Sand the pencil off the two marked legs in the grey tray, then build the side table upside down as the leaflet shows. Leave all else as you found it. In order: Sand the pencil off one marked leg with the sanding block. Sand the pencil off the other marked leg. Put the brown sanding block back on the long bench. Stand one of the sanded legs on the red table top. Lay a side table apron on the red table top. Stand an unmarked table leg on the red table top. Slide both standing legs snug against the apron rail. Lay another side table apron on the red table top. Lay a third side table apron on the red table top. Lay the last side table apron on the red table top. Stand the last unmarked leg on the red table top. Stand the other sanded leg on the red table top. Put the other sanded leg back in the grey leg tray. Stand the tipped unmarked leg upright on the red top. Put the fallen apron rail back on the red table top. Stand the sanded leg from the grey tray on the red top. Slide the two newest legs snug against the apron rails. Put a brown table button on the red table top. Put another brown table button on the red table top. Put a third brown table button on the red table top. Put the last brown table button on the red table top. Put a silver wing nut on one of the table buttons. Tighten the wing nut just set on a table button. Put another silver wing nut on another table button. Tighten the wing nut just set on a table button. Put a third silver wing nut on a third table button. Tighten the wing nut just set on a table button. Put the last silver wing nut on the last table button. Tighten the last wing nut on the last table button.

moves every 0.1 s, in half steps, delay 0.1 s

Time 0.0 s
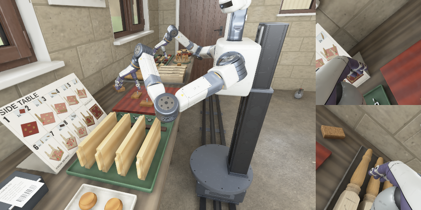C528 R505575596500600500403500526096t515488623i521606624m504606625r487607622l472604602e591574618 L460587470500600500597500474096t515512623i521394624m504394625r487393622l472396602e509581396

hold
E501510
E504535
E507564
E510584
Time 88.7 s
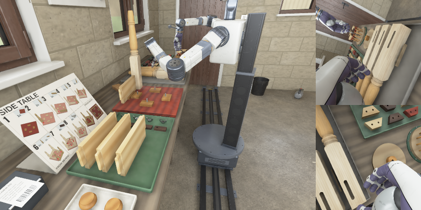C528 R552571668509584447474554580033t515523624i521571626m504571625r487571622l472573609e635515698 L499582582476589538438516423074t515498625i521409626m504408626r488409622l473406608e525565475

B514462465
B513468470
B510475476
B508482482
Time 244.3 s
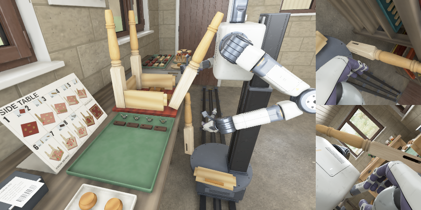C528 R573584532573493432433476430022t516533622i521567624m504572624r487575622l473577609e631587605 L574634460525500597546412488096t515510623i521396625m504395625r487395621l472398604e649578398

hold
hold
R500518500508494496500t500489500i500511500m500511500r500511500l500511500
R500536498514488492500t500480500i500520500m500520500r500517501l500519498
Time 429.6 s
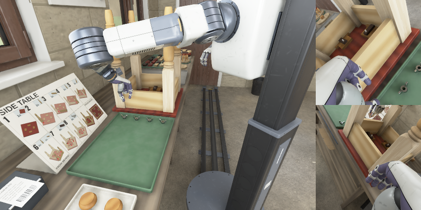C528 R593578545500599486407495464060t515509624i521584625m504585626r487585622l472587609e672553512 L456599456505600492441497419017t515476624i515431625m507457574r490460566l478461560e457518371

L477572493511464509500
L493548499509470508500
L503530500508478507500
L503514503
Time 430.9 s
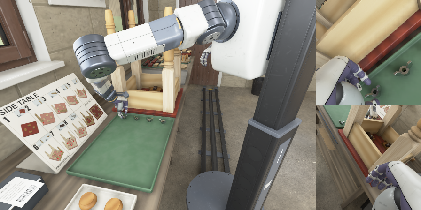C528 R593578546500599486407495464060t515509624i521584625m504585626r487585622l472587609e672553512 L451622454499600500466500406017t515476624i515431625m507457574r490460566l478461560e459524371

hold
L500504500
hold
Lt500489500i501511500
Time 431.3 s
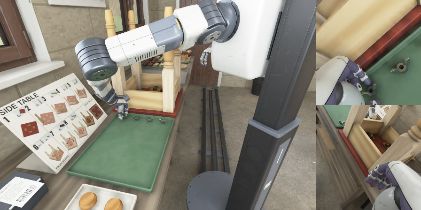C528 R593578545500599486407495464060t515509624i521584625m504585626r487585622l472587609e672553512 L451624454499600500466500406017t515476624i515431625m507457574r490460566l478461560e459526372

Lt500496499i501503499l501500499
Lt500491498i501509498m500500498r500500497l501500498
Lt501489497i502511497m500500497l501500497
Li501511498m500500497r500500497
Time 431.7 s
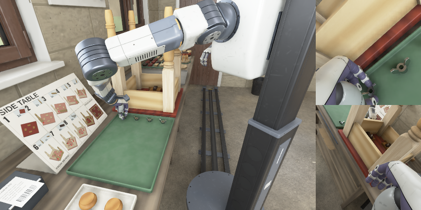C528 R593578546500599486407495464060t515509624i521584625m504585626r487585622l472587609e672553512 L451625454499600500466500406006t515468623i516438624m507457573r490460565l479461559e459526372

Lm500500497r500500497l501500497
L500488500m500500497r500500497
L500466500t500491497i501509497m500500497r500500497l500500498
L499450502t500490497m500500497r500500497l500500498
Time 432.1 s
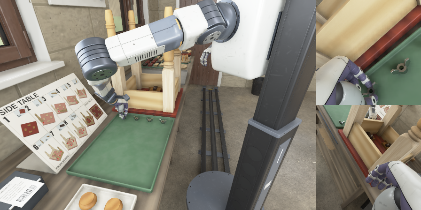C528 R593578546500599486407495464060t515509624i521584625m504585626r487585622l472587609e672553512 L451623454499600500466500406004t516467624i516439625m507457569r490460561l479461555e459525371

L500448500m500500497l500500498
L500462500i502510497m500500497r500499497l500499498
hold
L500494500m500500497l500499498
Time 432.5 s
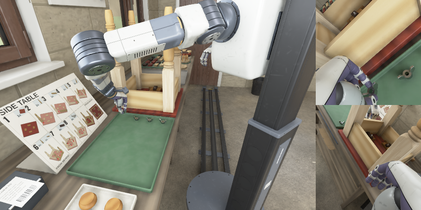C528 R593578545500599486407495464060t515509624i521584625m504585626r487585622l472587609e672553512 L451615454499600500466500406004t516467623i516439625m507456566r490460558l479460553e459521368

L500500500
Lm500499498r499499499l500499499
L500496500498500499500
L503474500497502500500
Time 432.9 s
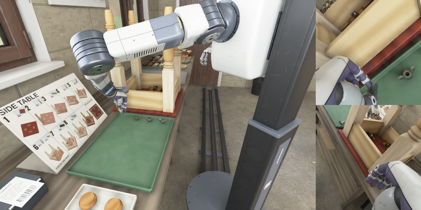C528 R593578545500599486407495464060t515509624i521584625m504585626r487585622l472587609e672553512 L451614454499600500466500406004t516467623i516439625m507456563r490459557l478459551e459520368

L507450504492504501500m500499500r500498499
L529428509483510501500
L552420516476514500500
L571414522475512502500
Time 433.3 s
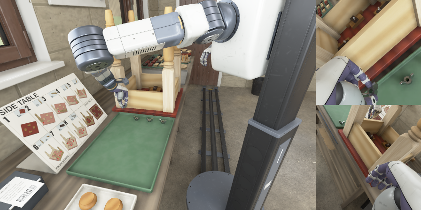C528 R593578545500599486407495464060t515509624i521584625m504585626r487585622l472587609e672553512 L454604455499600493462493408005t516467623i516439625m507455563r490457556l478459551e458518367

L577416530479508503500e490482523
L574422543485502502500
L561432558490496502500
L528458575500484503500
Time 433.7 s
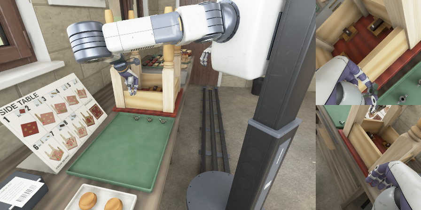C528 R593578545500599486407495464060t515509624i521584625m504585626r487585622l472587609e672553512 L468589461497598480458480411005t516467623i516439625m507455563r490457556l478459551e457514371

L496484581511474502500
L498486578521468500500
L519474567524466500500
L530470548514466496500
